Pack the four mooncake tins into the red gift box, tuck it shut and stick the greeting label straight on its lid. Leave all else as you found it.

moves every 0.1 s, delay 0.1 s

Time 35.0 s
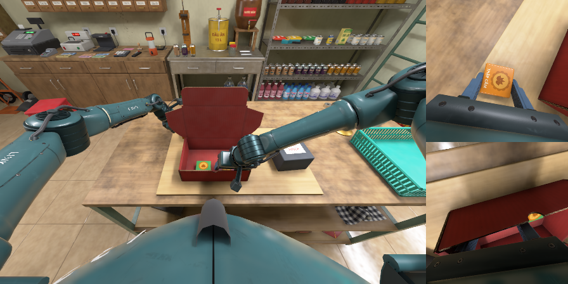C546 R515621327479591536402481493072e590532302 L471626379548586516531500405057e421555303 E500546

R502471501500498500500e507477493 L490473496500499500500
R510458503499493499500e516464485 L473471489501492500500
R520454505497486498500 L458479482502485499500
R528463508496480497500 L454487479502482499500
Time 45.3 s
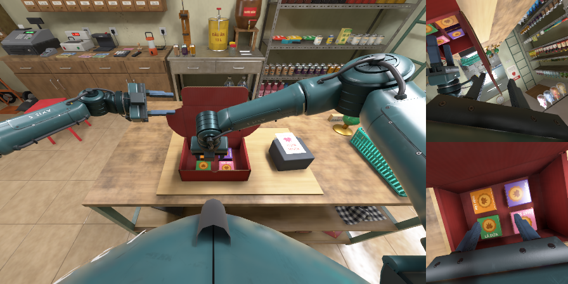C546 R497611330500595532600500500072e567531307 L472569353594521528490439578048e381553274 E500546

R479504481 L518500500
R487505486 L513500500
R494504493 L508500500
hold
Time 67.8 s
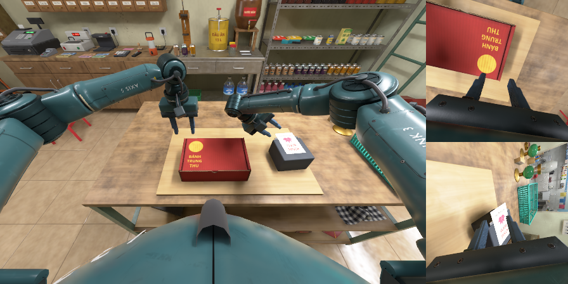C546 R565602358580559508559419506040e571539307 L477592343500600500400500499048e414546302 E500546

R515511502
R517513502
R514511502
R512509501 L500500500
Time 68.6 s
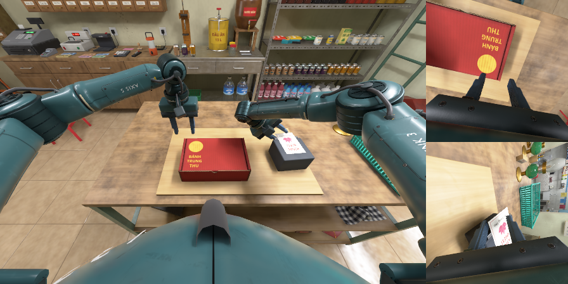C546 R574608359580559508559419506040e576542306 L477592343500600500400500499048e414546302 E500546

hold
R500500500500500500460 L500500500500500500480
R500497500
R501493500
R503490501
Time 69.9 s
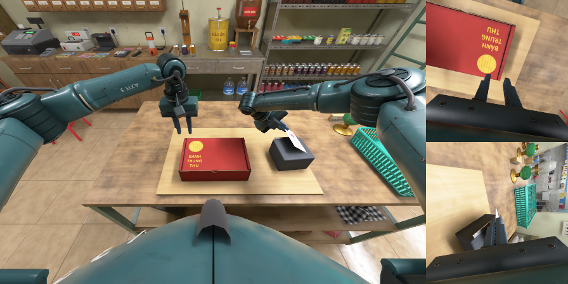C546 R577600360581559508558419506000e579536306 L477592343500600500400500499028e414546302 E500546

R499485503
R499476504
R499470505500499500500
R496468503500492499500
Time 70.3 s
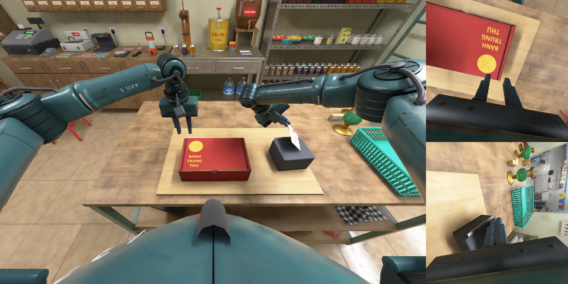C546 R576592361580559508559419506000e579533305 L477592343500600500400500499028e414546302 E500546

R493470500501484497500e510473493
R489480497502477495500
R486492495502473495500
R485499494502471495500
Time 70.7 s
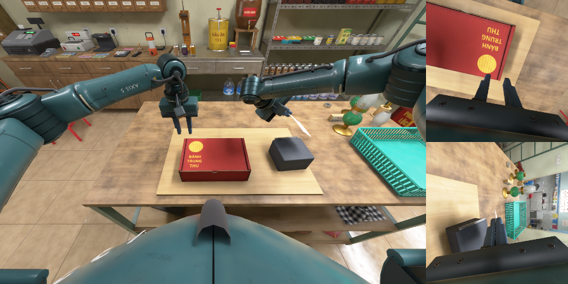C546 R572582361578554532550416519000e583523303 L477592343500600500400500499028e414546302 E500546

R484500493503470496500
R482500492503470497500
R481501492503470497500
R480502491503470498500e530508486
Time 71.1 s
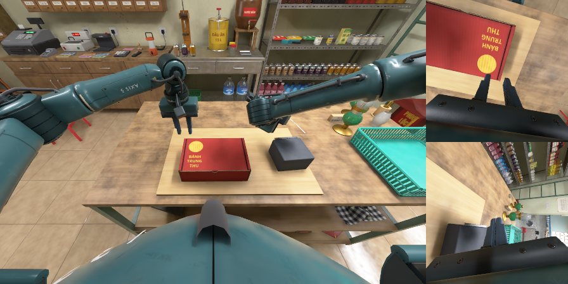C546 R564581358558547566532412535000e592519298 L477592343500600500400500499028e414546302 E500546

R480501491503470499500e537517483
R480501490503470499500e540521479
R479501489503470499500e538523476
R479501489503469500500e536519471
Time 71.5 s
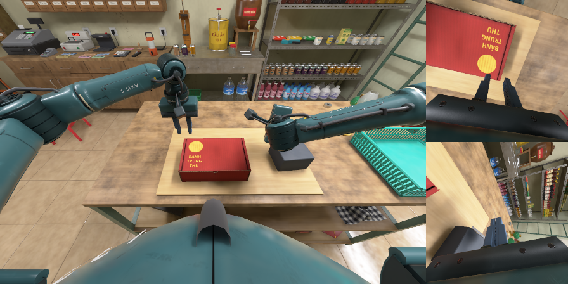C546 R555582353524543587512409541000e606524290 L477592343500600500400500499028e414546302 E500546

R479501488503469500500e534517468
R478501487502469500500e530517467
R478501486502469500500e527516466
R479501485502469500500e523511467
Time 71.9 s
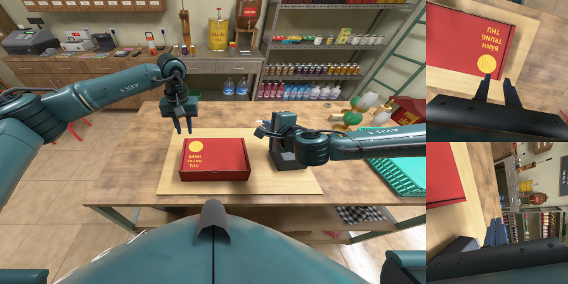C546 R546582347482539590493408538000e621532277 L477592343500600500400500499028e414546302 E500546

R479501484501469501500
R479501484500469501500
R480502483500469501500
R479503483500469502500
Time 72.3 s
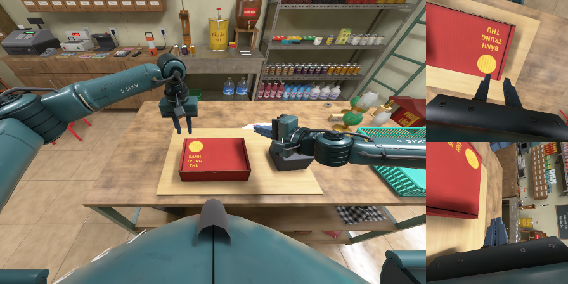C546 R537582340443537573476407529000e629535265 L477592343500600500400500499028e414546302 E500546

R478503483501469503500 L502500500
R477505481501470504500 L512501501
R476507480501470505500 L524502501
R474509480502470507500 L533503500
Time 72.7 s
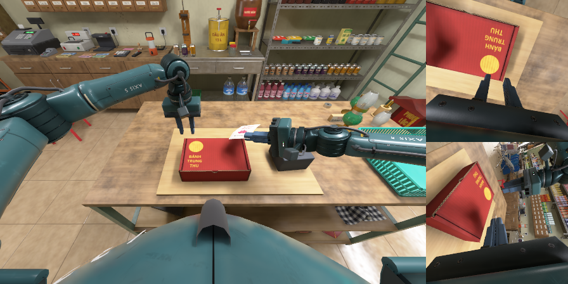C546 R527584331415533540470406515000e629539265 L480593343500600500400500499028e416546303 E500546

R473511481502471509500 L538504500
R476518484502477508500 L540505500
R482525487501483506500 L540506500
R490529493501491503500 L538511500500500500500
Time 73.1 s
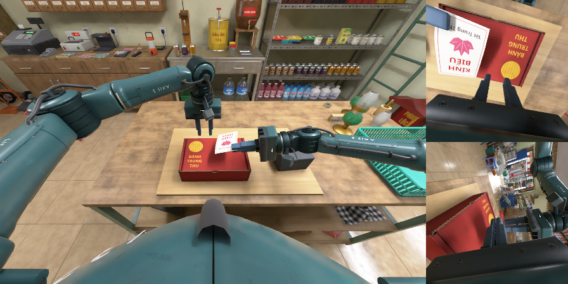C546 R516591324403523505478403501000e623550274 L497594343500600500400500499028e429546307 E500546

R495529498 L534517501
R498523499500500500500 L525518500
R500516499 L515514500
R500508500 L507507500
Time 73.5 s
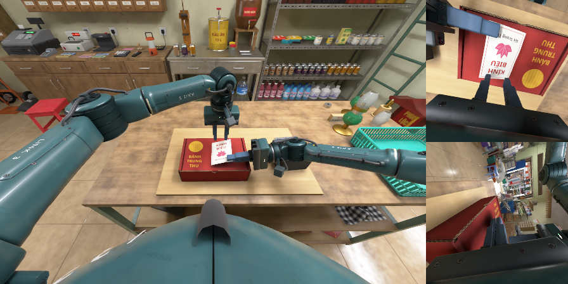C546 R514602322402521499479402500000e618558277 L510601343500600500400500499028e443548308 E500546

L502502500
hold
L500500500
L500502500
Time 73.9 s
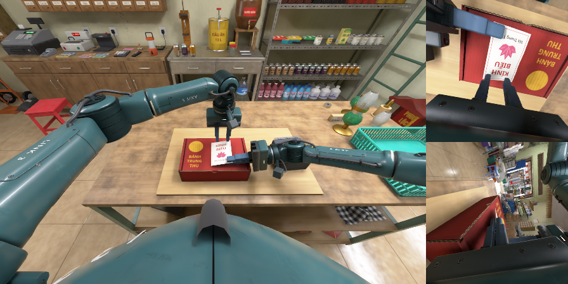C546 R514604323402521500479402500000e618559278 L511602343500600500400500500028e444549308 E500546

L499508499
L499514497
L499515497
L499513499
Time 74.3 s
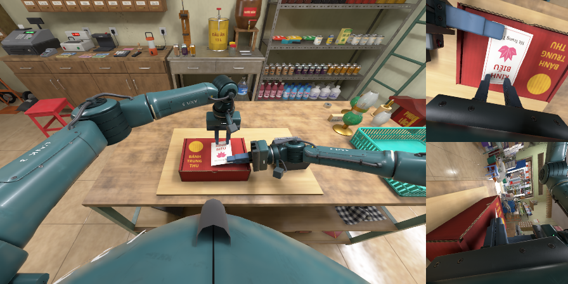C546 R514604323402521500479402500000e618559278 L511606342500600500400500500028e444551308 E500546

L500510500
L500507500
hold
hold
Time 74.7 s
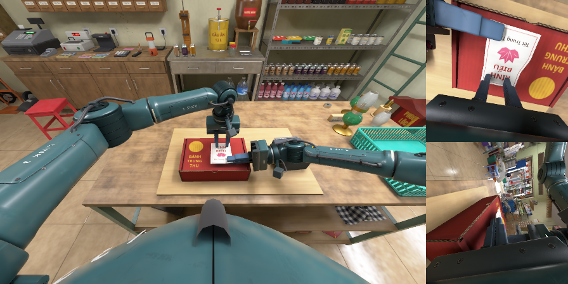C546 R514604323402521500479402500000e618559278 L511609342500600501400500500028e444553308 E500546

R500500499500499500515
hold
hold
hold
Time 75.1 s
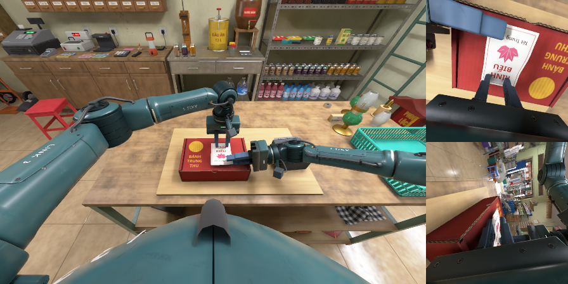C546 R514604322402521499479402499015e618559278 L511609343500600501400500499028e444553308 E500546

hold
hold
hold
hold
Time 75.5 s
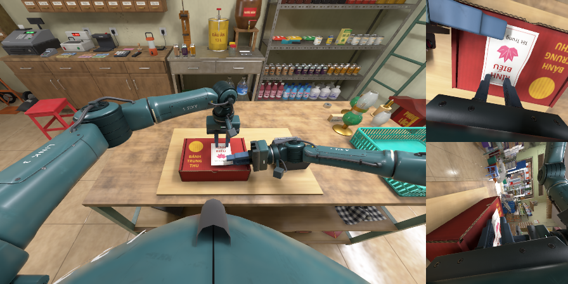C546 R514604322402521499479402499015e618559278 L511609343500600501400500499028e444553308 E500546

R501500502
hold
hold
hold
R510498501
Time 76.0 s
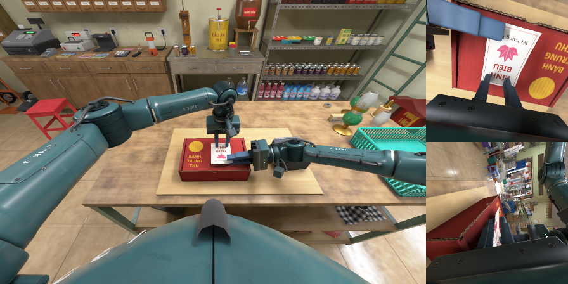C546 R514603323402521499479402499015e618559278 L511609342500600501400500499028e444553308 E500546

R521495500
R530487497
R533479492
R536472488 L500499499
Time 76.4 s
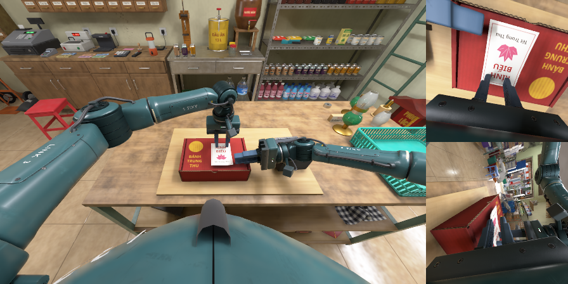C546 R522600322402521499479402499015e622556273 L511609342500600501400500500028e444553308 E500546

R538466486 L500495497
R540465486 L500494489
R538467487500500501500 L500497483
R529475490 L501505487
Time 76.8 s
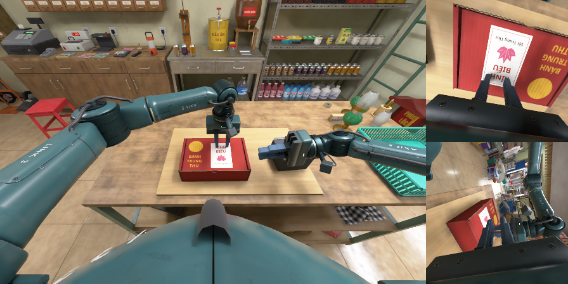C546 R539587316402521500479402499015e631547258 L510608340500600500400500500028e442552307 E500546

R520483494 L501510494
R510492497 L500508499
R503497500 L499504500499500500500
R500500501 L500500499
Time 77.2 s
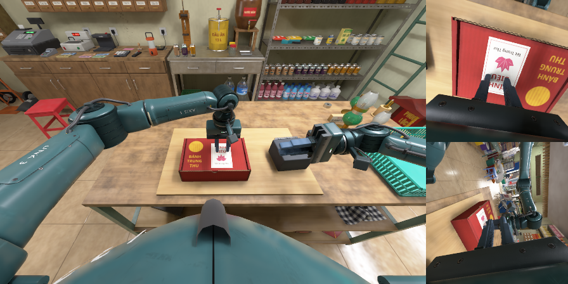C546 R549579313402521500479402499015e635544249 L511609337500600501400500499028e441554307 E500546

L500495497
L500494489
L500497483
L500505487
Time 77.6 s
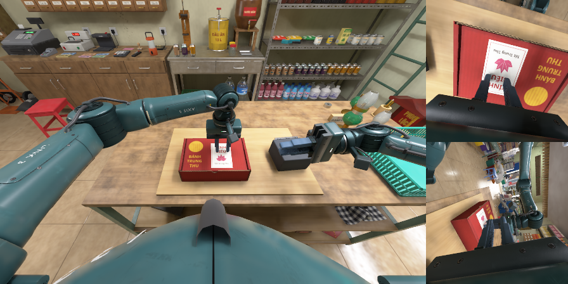C546 R549579313402521499479402499015e635544249 L511608334500600500400500499028e440553307 E500546

L500510494
L500508499
L500504499
L500500499
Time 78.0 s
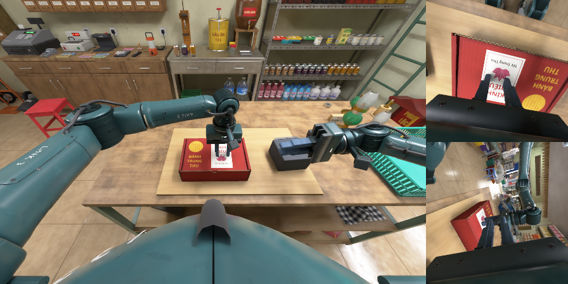C546 R549579313402521499479402499015e635544250 L511610331500600500400500499028e439554307 E500546

L500495496
L500494489
L500497483
L500505487
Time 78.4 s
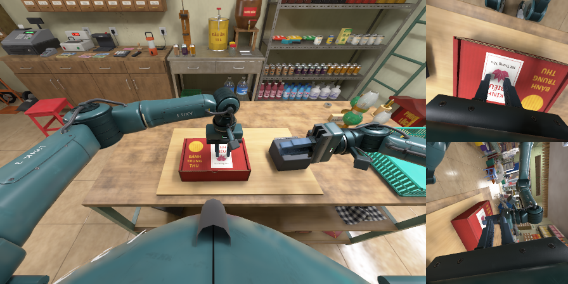C546 R549579313402521499479402500015e634544249 L511608329500600500400500500028e438553307 E500546

L501510494
L501508499
L501504499
L501500498
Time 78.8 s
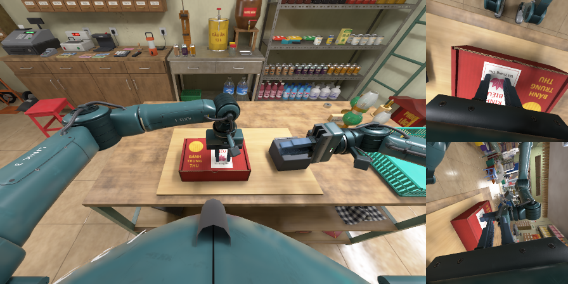C546 R549579313402521499479402499015e635544250 L511610325500600500400500499029e438555307 E500546

L501495496
L501494489
L500497484
L500505487
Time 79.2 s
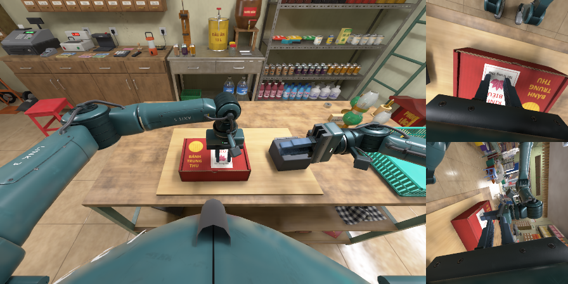C546 R549579313402521499479402500015e634544249 L511608323500600500400500499028e437554307 E500546

L500510494
L500508499
hold
hold
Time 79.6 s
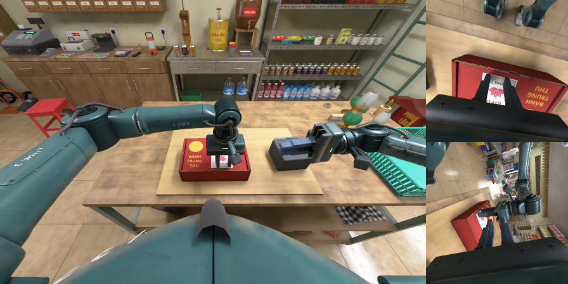C546 R549579313402521499479402499015e635544250 L511610319500600500400500500028e437555307 E500546

hold
R500500500500500500540 L500494500499500500540
R500500500500500500540 L499483500499500500540
R500500500500500500540 L494472501500500499540
R500500500500500500540 L485469501500500499540
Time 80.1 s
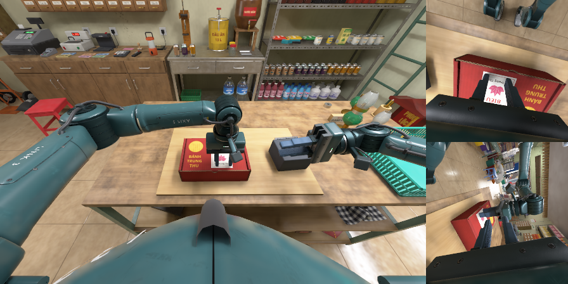C546 R549579313402521499479402500028e635544249 L511607319499600500400499500039e437553307 E500546

R500500500500500500540 L470472502500500500532
R500500500500500500534 L457477502
L452479503500500500500
L451480503
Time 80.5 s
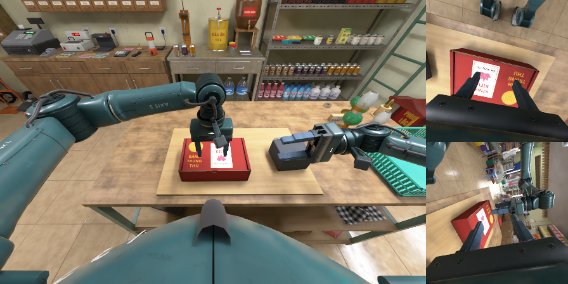C546 R549579313402521499479402499064e634544249 L498595320500600500400500499075e425547305 E500546

L450480503
L450480503
L453481503
L458483502
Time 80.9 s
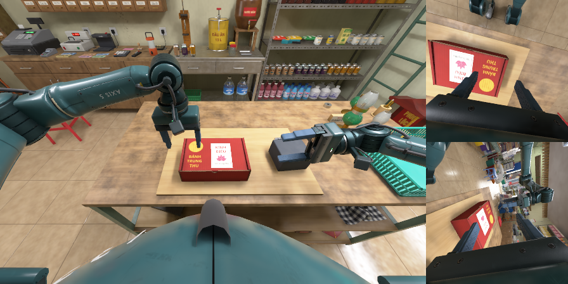C546 R549579313402521499479402499080e635544249 L477586321500600500400500499080e406543298 E500546

L469488502
L480492501
L490496501
hold
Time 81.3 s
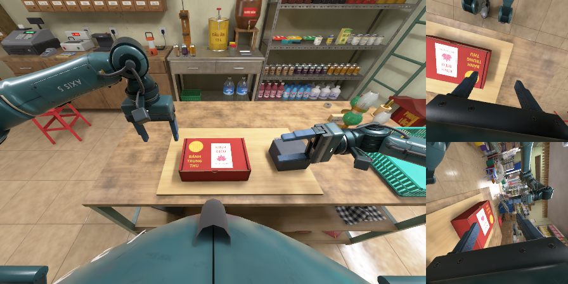C546 R549579313402521499479402499080e635544249 L463580322500600499400500499080e396541291 E500546

hold
hold
hold
hold
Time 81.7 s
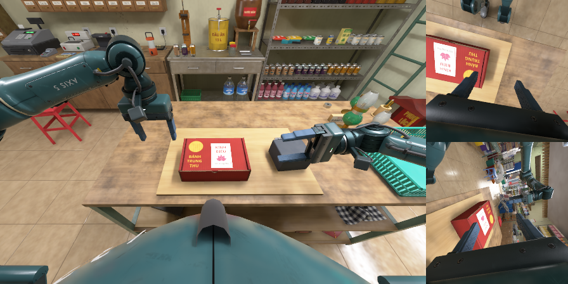C546 R549579313402521499479402499080e635544249 L462580322500600499400500499080e395541291 E500546

hold
hold
hold
hold
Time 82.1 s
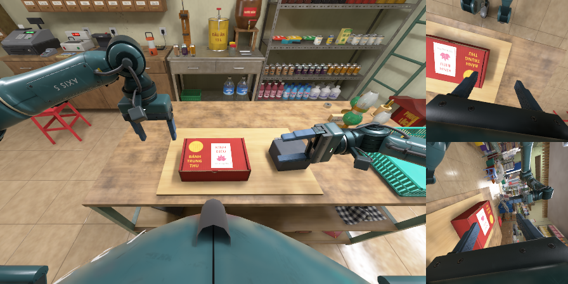C546 R549579313402521499479402499080e635544249 L462580322500600499400500499080e395541291 E500546

done
